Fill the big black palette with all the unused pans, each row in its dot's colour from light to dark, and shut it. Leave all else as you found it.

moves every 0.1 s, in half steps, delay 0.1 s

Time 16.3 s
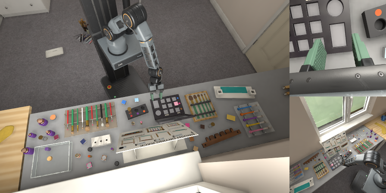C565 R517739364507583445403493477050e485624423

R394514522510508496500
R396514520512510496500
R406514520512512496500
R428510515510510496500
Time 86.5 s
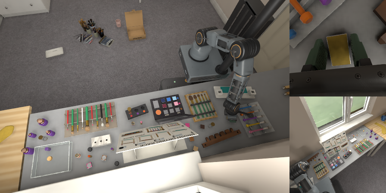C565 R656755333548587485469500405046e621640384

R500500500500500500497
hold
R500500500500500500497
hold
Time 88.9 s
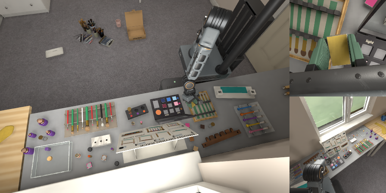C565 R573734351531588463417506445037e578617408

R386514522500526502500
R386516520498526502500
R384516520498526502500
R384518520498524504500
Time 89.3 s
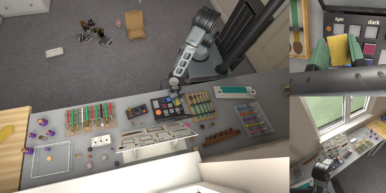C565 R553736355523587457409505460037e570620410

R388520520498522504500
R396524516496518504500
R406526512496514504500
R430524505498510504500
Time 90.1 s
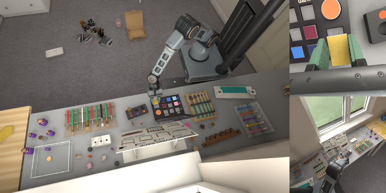C565 R518745360511587451402500479037e553631412

hold
hold
R510514492500502500500
R516528486500504500500
R516530486
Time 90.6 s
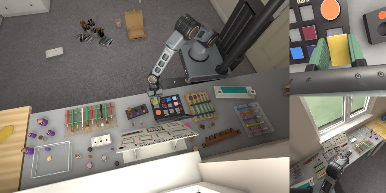C565 R519746360510587451402500480037e553632412

R508522492
R504520498
R500518500500500500505
R500512500
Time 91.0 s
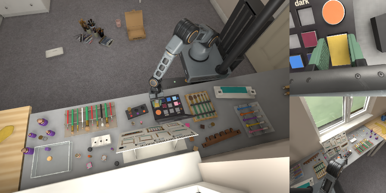C565 R521751358509587451402500481037e552635409

R500506500
hold
hold
hold
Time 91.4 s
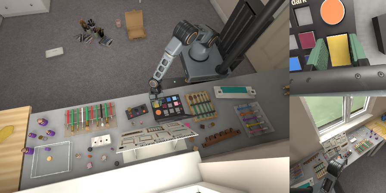C565 R521753357509587451402500481042e551637408

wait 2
R502478502500504500500
R508456504500510500500
R538444505502518500500
R572448503506522498500
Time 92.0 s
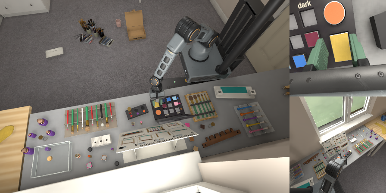C565 R523747358507587451401500486042e553633410

R598460498508520496500
R608472494510512494500
R612482492510506496500
R614486488508502498500
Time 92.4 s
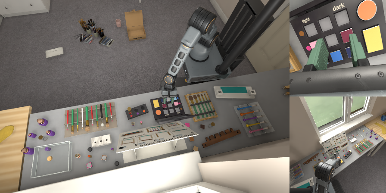C565 R543739357503590456400503498042e567621410

R614488486508502498500
R612488480506502500500
R610490472504502502500
R607490466502504502500
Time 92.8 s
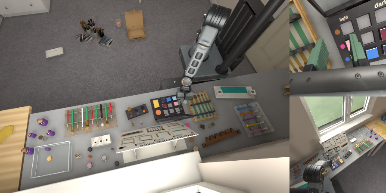C565 R567736353502592460400503500042e582616409

R601492454500506502500
R595496438496506502500
R583504422494508502500
R568510413492512502500
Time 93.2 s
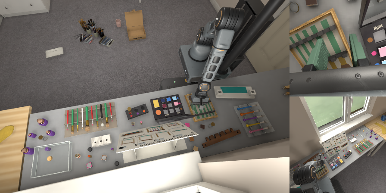C565 R588735342498591460400500505042e594615405

R554522411492516500500
R542530417494518500500
R527530435496516500500
R515524456496512500500
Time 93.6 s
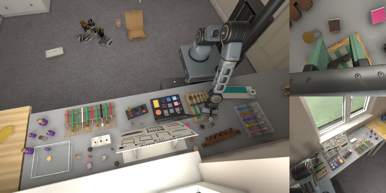C565 R599741325492590456401499516042e603624394

R506512478
R500502492
hold
hold
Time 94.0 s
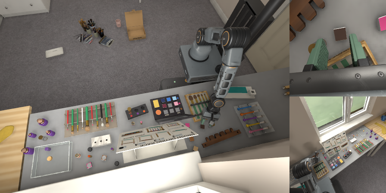C565 R600743321491589455402500520042e604628390

hold
hold
R496514494
R494528488
R492536484
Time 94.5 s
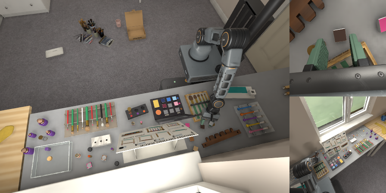C565 R600745320491589456402500520042e604629389

R494534484500498500500
R494530486
R496526486
R498522488
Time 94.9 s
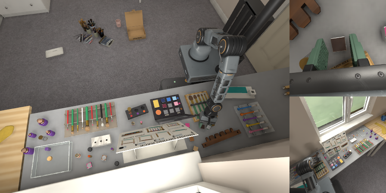C565 R598752317491589456402500519042e603635385

R498518490
R498510494
hold
hold
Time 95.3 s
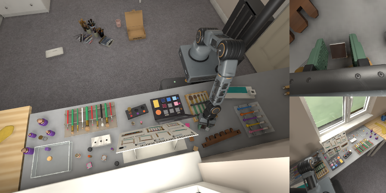C565 R598756315491589455402500519042e603639382

R500500502500500500497
hold
R500500500
R500498500500500500497
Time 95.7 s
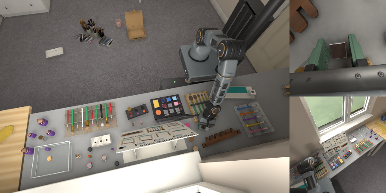C565 R598756315491589456402500519039e603639382

hold
R500500500500500500497
hold
R500500500500500500497
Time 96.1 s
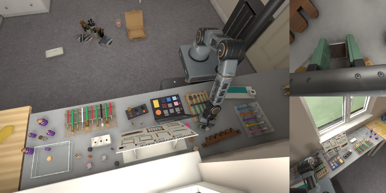C565 R598756315491589456402500519033e603639382

hold
R500500500500500500497
R500500500
R500500500500500500497
R500500500500500500497
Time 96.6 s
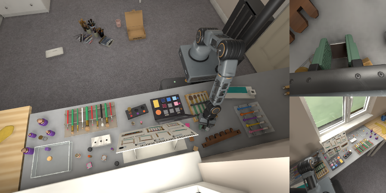C565 R598755315491589456402500519029e603639382

hold
R500500500500500500497
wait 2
R500492500
R500480502
R502450510498492500500
R504424522496482500500
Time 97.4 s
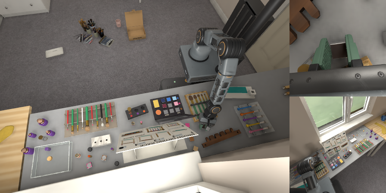C565 R598753315491589455402500519029e603637383

R499408538494474502500
R489408552496470502500
R471426571498472502500
R456450585502476502500
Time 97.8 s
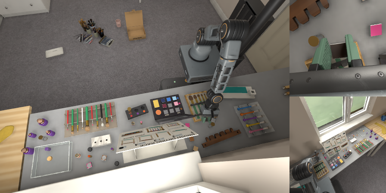C565 R597733324500587451400499500029e601623395

R442478591506484500500
R430498587508490500500
R415514574510494500500
R403522558508498498500
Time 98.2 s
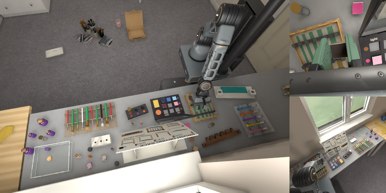C565 R584729342504589455401499489029e594613408

R393528536
R390532518502498498500
R390534502500498500500
R392534494498498502500
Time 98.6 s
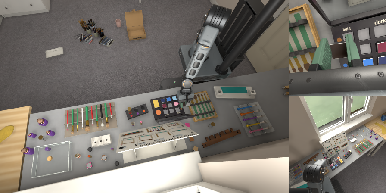C565 R562735348507590457401502487029e582616408

R398536492496496502500
R410538494496492502500
R432534495498492502500
R456526497498494502500
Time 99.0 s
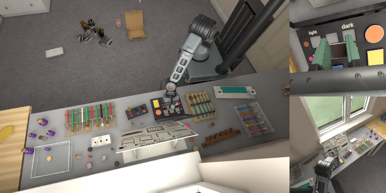C565 R542743347508589456401500483029e568625404

R480514498
hold
R500498500500500500500
hold
